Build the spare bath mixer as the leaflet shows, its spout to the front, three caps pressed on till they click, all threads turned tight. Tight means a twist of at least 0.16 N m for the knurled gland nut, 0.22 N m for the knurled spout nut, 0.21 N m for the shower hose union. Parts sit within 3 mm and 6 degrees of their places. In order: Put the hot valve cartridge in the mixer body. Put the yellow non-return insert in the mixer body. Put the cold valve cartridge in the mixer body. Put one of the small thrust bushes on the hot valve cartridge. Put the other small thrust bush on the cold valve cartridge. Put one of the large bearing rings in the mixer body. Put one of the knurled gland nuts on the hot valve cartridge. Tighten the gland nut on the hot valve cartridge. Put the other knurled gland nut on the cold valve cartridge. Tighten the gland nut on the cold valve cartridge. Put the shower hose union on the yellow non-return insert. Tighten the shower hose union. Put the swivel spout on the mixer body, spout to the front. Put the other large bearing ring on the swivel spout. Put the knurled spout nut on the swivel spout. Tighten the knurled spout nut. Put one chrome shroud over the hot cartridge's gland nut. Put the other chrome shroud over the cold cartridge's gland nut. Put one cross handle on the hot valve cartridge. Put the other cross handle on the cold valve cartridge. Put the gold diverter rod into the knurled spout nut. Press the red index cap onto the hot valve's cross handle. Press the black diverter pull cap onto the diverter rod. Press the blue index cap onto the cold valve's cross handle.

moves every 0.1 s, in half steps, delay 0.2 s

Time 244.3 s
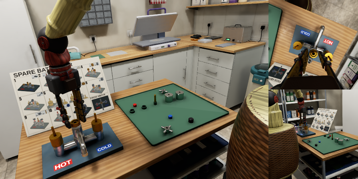C525 R442589374501600500449500414041e522455351

R504496499500498500500
R504496501
hold
hold
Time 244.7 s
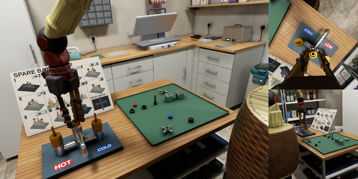C525 R442589374501600500456500410032e522455351

hold
R504496501500546500500
R504496501500592500500
R504496501500614500500
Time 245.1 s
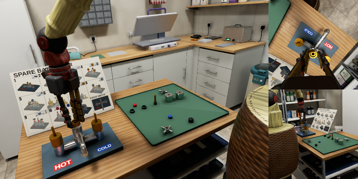C525 R442589374501600500454500411032e522455351

R504496501500616500500
R504496501500616500500
R504496501500616500500
R504496501500616500500
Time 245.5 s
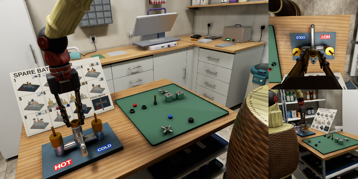C525 R442590374501600499404501471032e522455351

R504496501500616500500
R504496499500616500500
R504496499500616500500
R504496499500614500500
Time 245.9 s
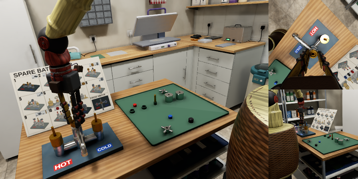C525 R442590374500600499414501551032e523455351

R504496499500614500500
R504496499500614498500
R504496499500614498500
R504496499500614500500
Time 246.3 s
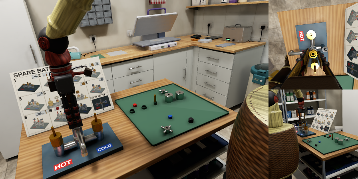C525 R442590374500600500479500598032e523455351

R504496499500614500500
R502496500500614500500
R502496500500614500500
R502496500500614500500
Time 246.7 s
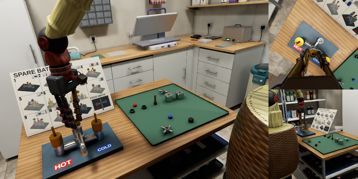C525 R442590374501600500558500582032e522455351

R502496500502614500500
R502496501502614500500
R502496501500610500500
R502496501500592500500
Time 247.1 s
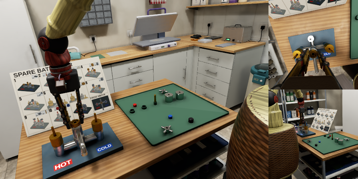C525 R442590374501600500599499513032e522455351

R502496501500568500500
R502496501500536500500
hold
R502496501502502500500
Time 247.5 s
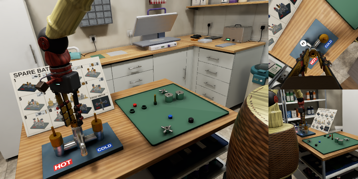C525 R442590374501600499590499456032e522455351

hold
hold
R502496501500546500500
R502496501500592500500
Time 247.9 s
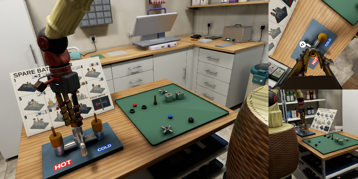C525 R442590374501600500589499454032e522455351

R502496501500612500500
R502496501502608501511
R504496501502574500500
R504496501500536500500
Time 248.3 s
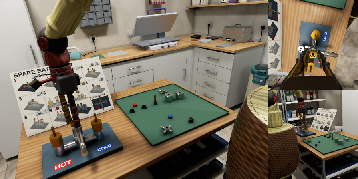C525 R442590374501600499546499411032e522455351

hold
hold
hold
hold
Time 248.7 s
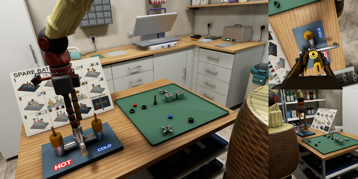C525 R442590375501600499523499403041e522455351

hold
hold
hold
R504480499500500500514
